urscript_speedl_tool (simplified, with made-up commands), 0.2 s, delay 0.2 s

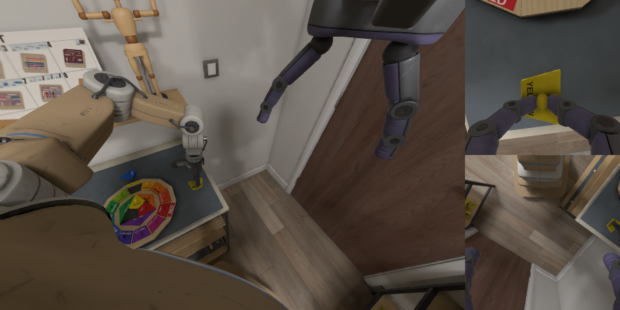R 110 121 163, 0 100 0, -88 0 48, 126, tips 0 -74 146, 0 74 147. L -162 571 389, -13 99 -5, -39 0 92, 7, tips 0 12 146, 0 -12 147. Base. Camera 651, 0 72 69, 100 0 0

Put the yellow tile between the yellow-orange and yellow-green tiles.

right: speedl(in_tool([-0.002, 0.002, 0.000, 0.00, 0.00, 0.00]), a=5)
right: rq_move(0)
right: set_thumb([0.000, 0.000, 0.000])
right: set_index([0.000, 0.000, 0.000])
left: speedl(in_tool([0.243, 0.114, 0.031, -0.02, 0.01, -0.10]), a=5)
left: rq_move(255)
left: set_thumb([0.000, 0.000, 0.000])
left: set_index([0.000, 0.000, 0.000])
set_base([0.000, 0.000, 0.00])
